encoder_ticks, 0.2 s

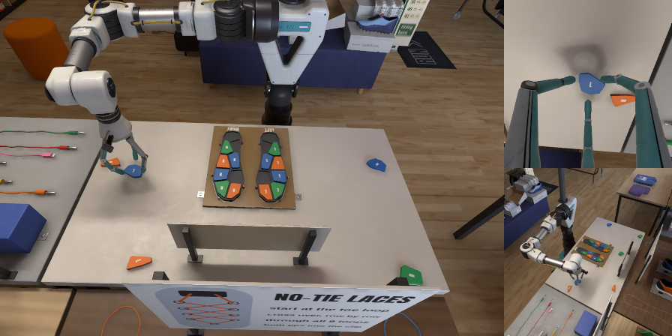R joints 84 91 -80 99 -90 89 -57, 421 -509 32, 0 1 -100, -42 -91 -1, 59, tips 0 -36 199, 31 18 200, -31 18 199. Torso joints 292. Base. Camera 992 -161 733, -63 3 -78, 1 100 3
3000,3082,1143,3171,1026,3063,1398,59,0,-36,199,31,18,200,-31,18,199,292,0,0,2048

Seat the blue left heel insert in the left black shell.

2999,3081,1142,3170,1024,3061,1398,59,0,-36,199,31,18,200,-31,18,199,292,0,0,2048
